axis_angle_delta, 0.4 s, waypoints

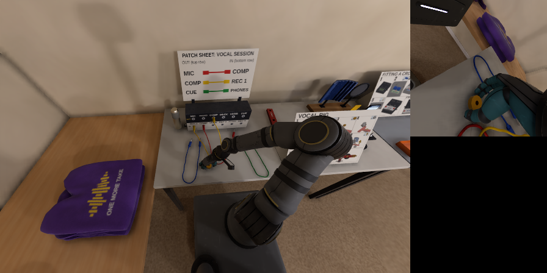R 339 102 17, 14 -10 -99, -5 99 -11, 38, tips 13 14 104, 18 65 105, 4 65 106. Base. Head -5 52. Camera 14 152 700, 61 -5 -79, -9 -100 0

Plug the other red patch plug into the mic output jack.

position: 0.1 -0.2 5.3; rotation: 0.83 -0.55 0.00 0.5; gripper: 3.8; thumb: 0.0 0.1 0.0; index: 0.0 -0.1 0.0; middle: 0.0 -0.2 -0.1
